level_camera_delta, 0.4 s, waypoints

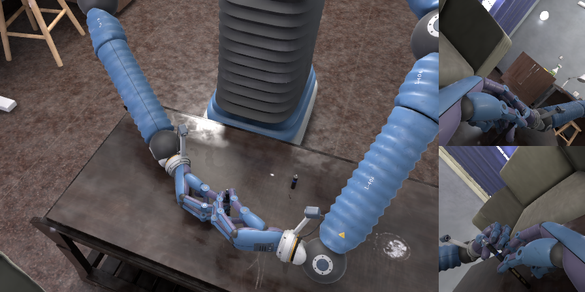R 17 730 435, 92 4 -39, -39 0 -92, 7, tips 14 31 145, 24 53 143, 6 53 142, -9 36 57. L 22 689 427, -45 7 89, 89 0 45, 10, tips 15 -29 145, 24 -54 143, 6 -54 142, -9 -36 58. Camera 807, 0 77 64, 100 0 0

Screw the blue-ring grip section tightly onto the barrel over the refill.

R500500500500501500493t502511499i499494497m500495497r500500500 L501500500500500500504t500502501i500499500m500498500r500501500
